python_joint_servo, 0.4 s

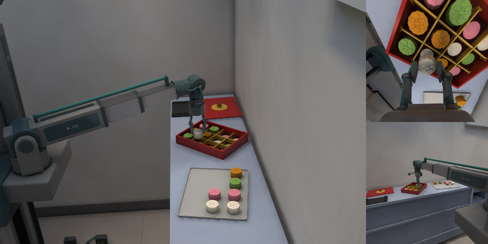R joints -21 96 140 140 0 -96 117, 737 263 87, 0 0 -100, 99 -11 0, 42. Torso joints 600. Base. Camera 671 -1398 938, 0 90 -44, 100 -3 -6
arm.servo_j([-0.366, 1.672, 0.140, 0.140, -0.002, -1.674, 2.049])
arm.gripper.move(0.042)
torso.move(0.600)
base.move(0.000, 0.000, 0.000)

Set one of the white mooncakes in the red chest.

arm.servo_j([-0.366, 1.636, 0.139, 0.139, -0.002, -1.638, 2.048])
arm.gripper.move(0.041)
